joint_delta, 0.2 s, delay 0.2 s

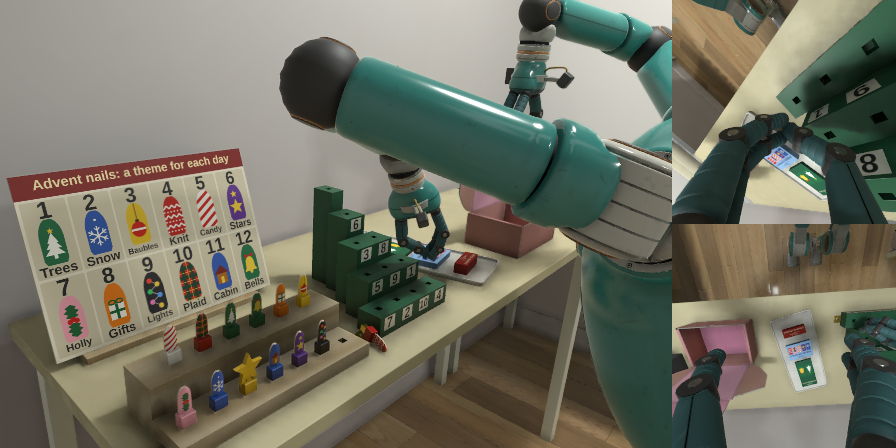R joints 146 82 -84 117 124 -98 -22, 393 -197 296, 0 0 -100, 0 100 0, 126, tips 0 -75 146, 12 74 147, -12 74 147. L joints 129 64 -101 116 -64 48 112, 432 31 105, -8 -42 -90, 70 62 -35, 0, tips 0 6 145, 12 -3 146, -12 -3 146. Torso joints 380. Base. Camera -59 794 449, 66 -68 -32, -71 -70 4

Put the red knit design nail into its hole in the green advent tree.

L507513514501515528465503t500507501i500491500m500491500
